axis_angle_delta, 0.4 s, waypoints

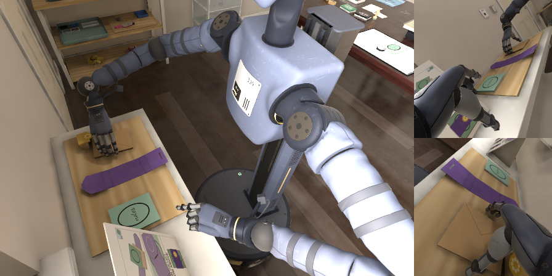R 531 -242 27, -5 1 -100, -1 100 1, 96, tips 15 -25 116, 21 116 118, 4 118 118, -13 117 115, -28 113 95. L 341 198 84, 43 -38 -82, -61 55 -57, 72, tips 15 12 123, 15 -106 124, 6 -43 75, -10 -40 66, -22 -39 60. Base. Camera 444 496 821, -26 -60 -76, -93 36 3

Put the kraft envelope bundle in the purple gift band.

right position: 0.0 0.0 -1.6; rotation: -0.32 -0.94 -0.06 0.2; thumb: 0.0 0.2 0.1; index: 0.0 -0.1 0.1; middle: 0.0 -0.3 0.2; ring: 0.0 0.1 0.0; little: 0.0 0.0 0.0
left position: 0.0 0.0 0.0; gripper: 7.1; thumb: 0.0 0.0 0.0; index: 0.0 0.0 0.0; middle: 0.0 0.0 0.0; ring: 0.0 0.0 0.1; little: 0.0 0.0 0.0
base: 0.0 0.0 0.0
